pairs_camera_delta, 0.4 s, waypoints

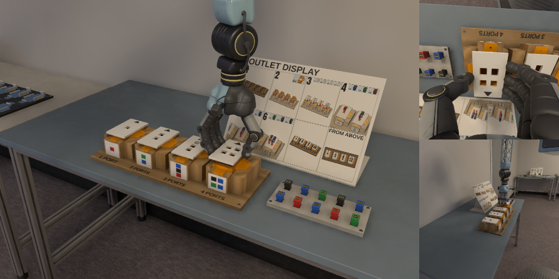R 55 19 991, 0 89 46, -87 -23 44, 65, tips 0 -45 176, 30 43 178, 0 43 178, -30 43 178. Camera 577, 1 -89 -46

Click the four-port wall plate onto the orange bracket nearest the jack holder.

position x=+0 y=+13 z=+7 rotation rx=+0.0 ry=+0.0 rz=-0.1 grip=-15 thumb thumb_x=+0 thumb_y=+14 thumb_z=-3 index index_x=+0 index_y=-8 index_z=-1 middle middle_x=+0 middle_y=-8 middle_z=-1 ring ring_x=+0 ring_y=-8 ring_z=-1
